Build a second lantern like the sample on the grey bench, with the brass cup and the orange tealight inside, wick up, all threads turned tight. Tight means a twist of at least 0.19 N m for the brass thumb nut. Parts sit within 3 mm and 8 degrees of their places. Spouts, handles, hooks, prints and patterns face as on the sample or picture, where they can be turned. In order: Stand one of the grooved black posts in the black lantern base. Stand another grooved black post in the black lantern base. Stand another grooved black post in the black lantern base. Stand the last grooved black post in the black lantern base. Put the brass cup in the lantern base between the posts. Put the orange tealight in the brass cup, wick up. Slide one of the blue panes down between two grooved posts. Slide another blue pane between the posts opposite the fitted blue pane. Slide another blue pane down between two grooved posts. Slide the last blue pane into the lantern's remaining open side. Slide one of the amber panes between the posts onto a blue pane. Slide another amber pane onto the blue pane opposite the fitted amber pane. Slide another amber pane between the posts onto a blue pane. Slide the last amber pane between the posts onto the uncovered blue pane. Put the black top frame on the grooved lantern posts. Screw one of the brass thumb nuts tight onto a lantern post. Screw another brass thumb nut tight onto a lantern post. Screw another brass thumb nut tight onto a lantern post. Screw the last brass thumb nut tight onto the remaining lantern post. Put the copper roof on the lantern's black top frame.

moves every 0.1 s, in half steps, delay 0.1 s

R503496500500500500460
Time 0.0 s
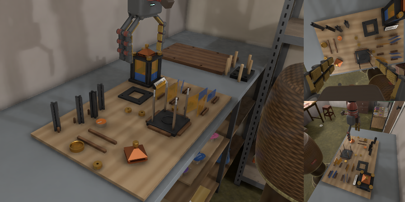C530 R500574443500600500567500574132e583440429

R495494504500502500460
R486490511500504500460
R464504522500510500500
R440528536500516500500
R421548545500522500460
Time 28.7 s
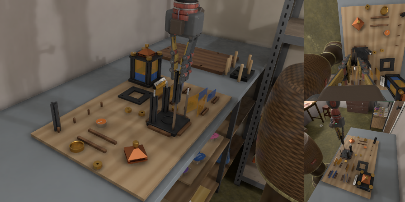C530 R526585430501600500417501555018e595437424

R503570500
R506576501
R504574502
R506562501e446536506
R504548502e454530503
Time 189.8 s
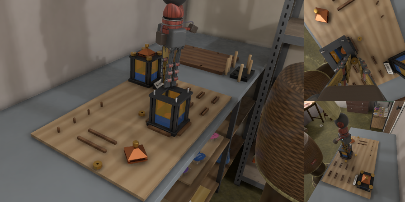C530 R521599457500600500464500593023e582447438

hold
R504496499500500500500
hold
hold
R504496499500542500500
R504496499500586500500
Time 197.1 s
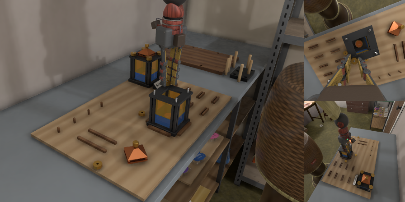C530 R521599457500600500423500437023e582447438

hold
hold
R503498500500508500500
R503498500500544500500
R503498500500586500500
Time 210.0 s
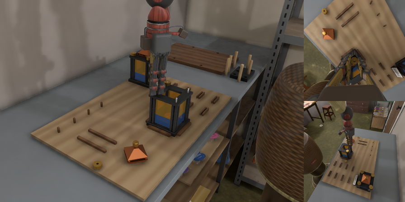C530 R510598441500600500481500598023e577449430

R506498501500610500500
R504498499500612500500
R504498499500610500500
R504498499500610500500
R504498499500610500500
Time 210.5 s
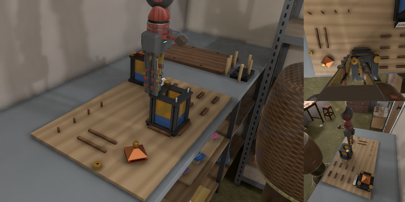C530 R510598441500600500571500571023e577449430

R504498499500612500500
R504498499500610500500
R504498499500610500500
R504498499500610500500
R504498499500612500500
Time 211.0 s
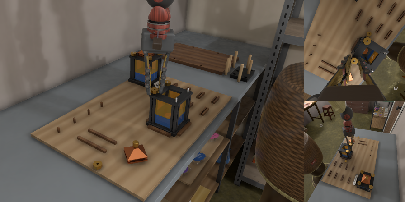C530 R510598441500600500598500481023e577449430

R504498499500610500500
R504498499500610500500
R503498498500610500500
R503496498500612500500
R502498499500604500510
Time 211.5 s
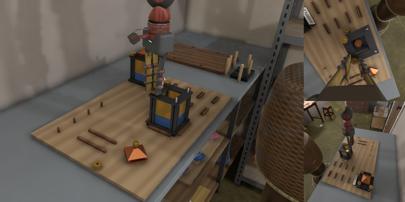C530 R510598441500600500539500408023e577449429

R503496500500570500500
R503496500500532500500
R503496500500510500500
hold
R503496500
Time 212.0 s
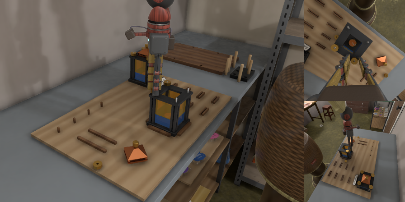C530 R510598441500600500507500400033e577449429

hold
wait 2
R503498500500456500500
R503498500500414500500
R503496500500392500500
R503496500500390500500
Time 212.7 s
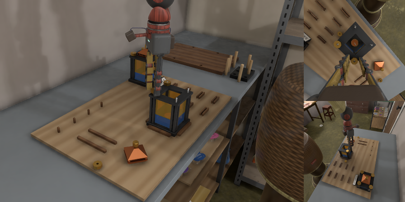C530 R510598441500600500544500410033e577449429

R503496500500390500500
R503496500500390500500
R503496500500390500500
R503496500500390500500
R504496499500390500500
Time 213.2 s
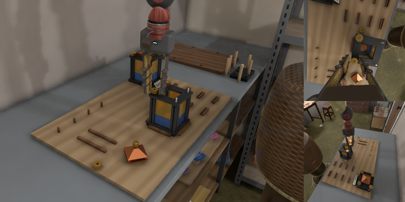C530 R510598441500600501599500485033e577449429

R503496500500390500500
R503496500499390498500
R503498500499390498500
R503498500500390500500
R503496500498390501500
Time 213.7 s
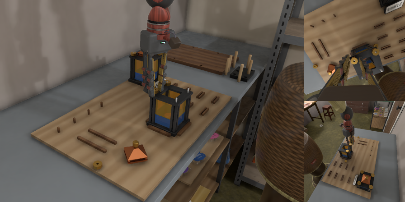C530 R510598441501600500568499574033e577449429

R503496500500390500500
R503496500500390500500
R503496500500390500500
R503496500500392500500
R503496500500392500500
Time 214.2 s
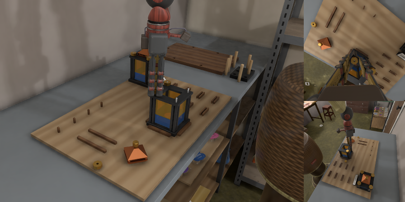C530 R510598441501600500477500597033e577449430

R504496499500390500500
R503496500498390501500
R502498499498390501500
R503498500500390500500
R503496500500390500500
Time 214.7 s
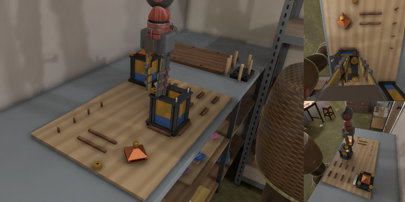C530 R510598441500600500407500537033e577449430

R503496500500390500500
R503496500500390500500
R504496499500390500500
R503496500498396501483
R503496500498424501500
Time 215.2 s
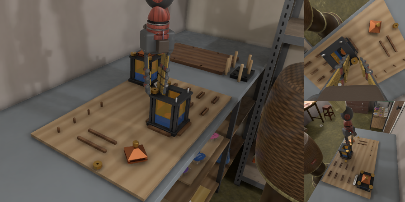C530 R510598441501600500417501444033e577449430

R503498500500456500500
R504496499501482502500
Re486500501
R503496500
R503498500500506500500
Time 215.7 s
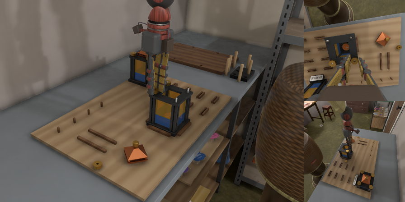C530 R510598441500600501437500423023e577448430

R503498500500544500500
R503498500500584500500
R503498500500606500490
R503498500500610500500
R503498500500612500500
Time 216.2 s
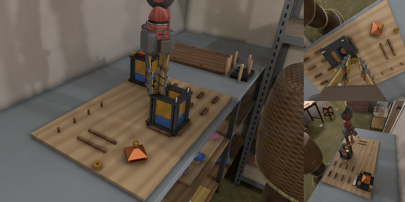C530 R510598441500600501405500470023e576448429

R503498500500612500500
R503498500500612500500
R503498500500610500500
R503498500500610500500
R503498500500612500500
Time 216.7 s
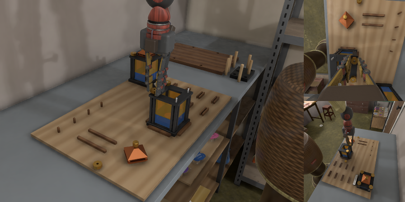C530 R510598441500600500422500563023e576449430

R503498500500612500500
R503498500500612500500
R504498499500610500500
R504498499500610500500
R504498499500612500500
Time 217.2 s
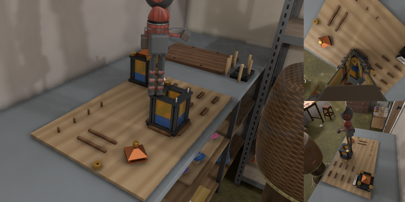C530 R510598441500600500509500600023e576449430

R504498499500612500500
R504498499500612500500
R504498499500610500500
R504498499500610500500
R504498499500612500500
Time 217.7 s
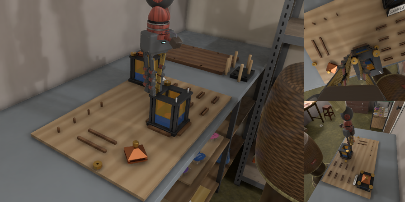C530 R510598441500600500588500548023e576449430

R504498499500612500500
R504498499500612500500
R504498499500610500500
R504498499500610500500
R504498499500612500500
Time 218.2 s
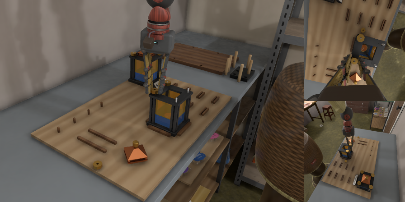C530 R510598441500600500589500454023e577449430

R503498500500612500500
R503498500500612500500
R503498500500604500510
R503498500500570500500
R503498500500532500500
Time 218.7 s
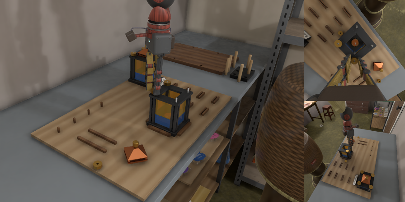C530 R510598441500600500515500401023e577449430

hold
R503498500500502500500
R502496499500500500500
R502494499
hold
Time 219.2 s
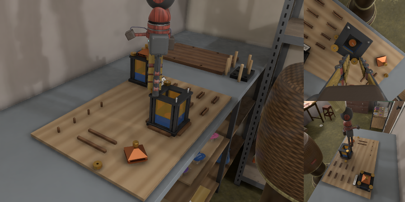C530 R510599441500600500507500400033e576449430

hold
hold
R503496500500458500500
R503496500500414500500
R503496500500392500500
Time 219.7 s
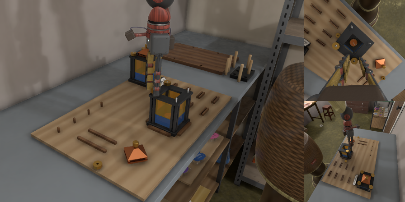C530 R510598441500600500535500406033e576449430

R503498500500390500500
R503498500500390500500
R503496500500390500500
R503496500500390500500
R504496499500390500500
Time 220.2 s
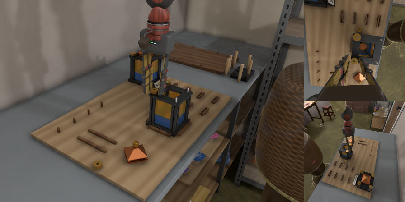C530 R510598441500600501597500476033e576449429

R504496499500390500500
R503496500500390500500
R503496500500390500500
R503498500500392500500
R503496500500392500500
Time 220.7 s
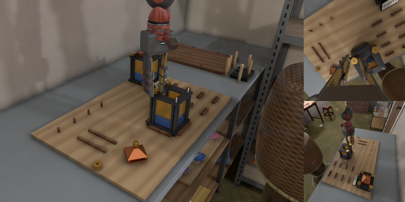C530 R510599441500600501575499566033e577449429

R503496500500390500500
R503496500500390500500
R503498500499390498500
R503496500500390500500
R503496500500390500500
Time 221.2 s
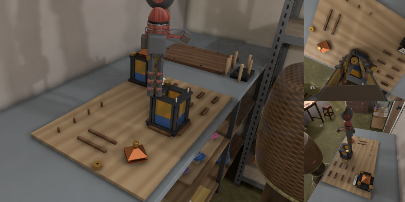C530 R510599441500600500488500599033e576449430

R504496499500392500500
R503496500500392500500
R503496500500390500500
R503496500500390500500
R503498500500390500500
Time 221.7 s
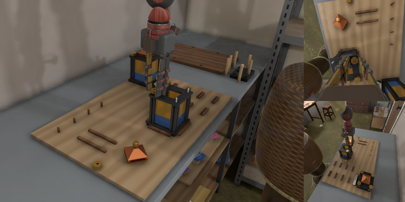C530 R510598441500600501411500546033e577449429

R503498500500390500500
R503496500500390500500
R503496500500390500500
R503496500498390501500
R503496500498396501483
